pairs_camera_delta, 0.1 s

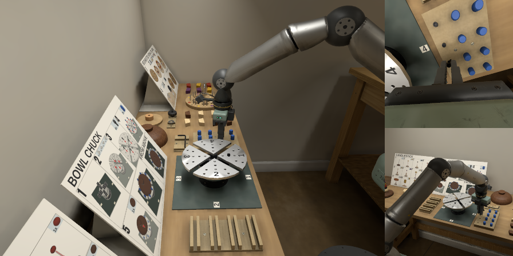R 111 29 935, 2 87 50, 27 -48 83, 9. Base. Camera 556, -2 -87 -50

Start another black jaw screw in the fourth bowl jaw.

position x=-23 y=-21 z=-25 rotation rx=-0.6 ry=-21.2 rz=-12.2 grip=-9 | base forward=+0 left=+0 turn_left=+0.0
